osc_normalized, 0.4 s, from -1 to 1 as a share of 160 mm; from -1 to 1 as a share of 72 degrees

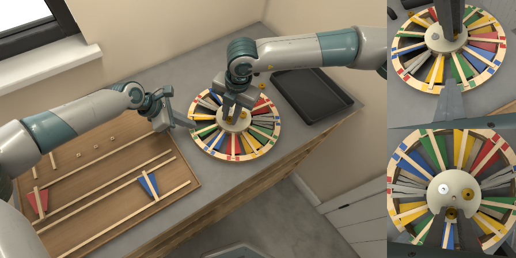R 611 -86 924, 0 0 -100, -77 -64 0, 23. L 639 40 904, -4 -62 -79, -100 6 0, 0. Base. Camera 248 128 1549, 49 -12 -86, -28 -96 -3

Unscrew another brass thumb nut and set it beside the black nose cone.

[0.000, 0.002, 0.001, 0.001, 0.001, 0.521, 1.00, 0.000, 0.000, 0.000, 0.000, 0.000, 0.000, 1.00, 0.000, 0.000, 0.000]
